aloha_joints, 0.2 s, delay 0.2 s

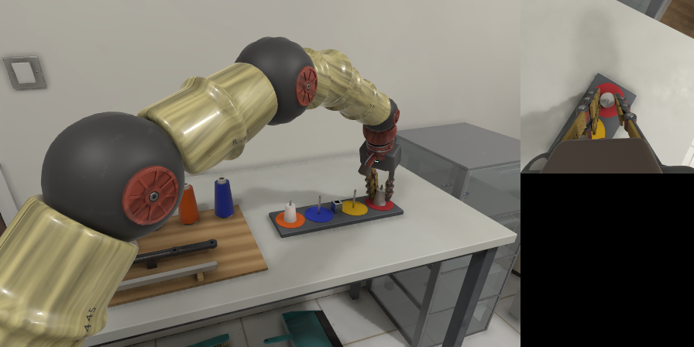R joints 57 47 19 47 1 44 0, 518 -751 52, 22 -32 -92, -84 -54 -1, 29. Torso joints 104. Camera -155 -194 506, 87 -25 -43, -29 -96 -2
[0.999, 0.829, 0.327, 0.823, 0.016, 0.761, -0.007, 0.22, 0.104]

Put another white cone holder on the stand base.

[0.998, 0.832, 0.324, 0.820, 0.014, 0.765, -0.006, 0.42, 0.104]
